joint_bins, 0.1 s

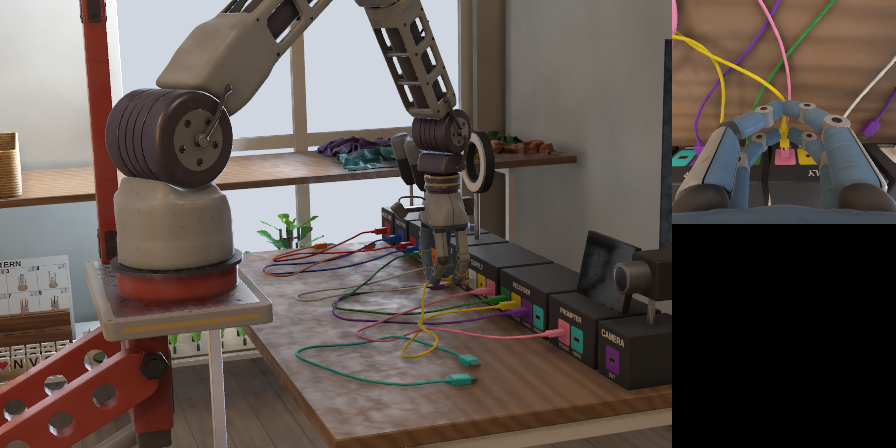R joints -28 47 104 0 29 -62, 755 262 66, 1 0 -100, 0 100 0, 0, tips 19 -5 144, 18 5 144, -18 10 146, -18 -10 145. Torso joints 446. Base. Camera 70 -1402 527, 28 94 -20, 96 -29 -3

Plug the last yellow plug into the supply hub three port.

125 133 122 128 130 131 1 128 128 128 128 128 128 128 128 128 128 128 128 128 128 128 128
